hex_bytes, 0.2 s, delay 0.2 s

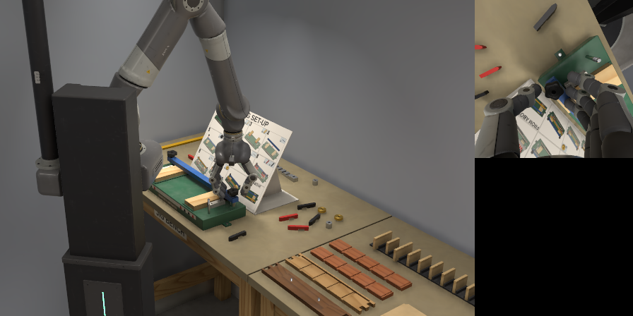R -9 952 1907, 0 100 0, -100 0 9, 46, tips 0 -36 176, 30 33 178, 0 33 178, -30 33 178. Base. Camera 1053, 0 40 91, 100 0 0

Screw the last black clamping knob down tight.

800800800800800800CC28007E08008007F4800800812800800813801800800800
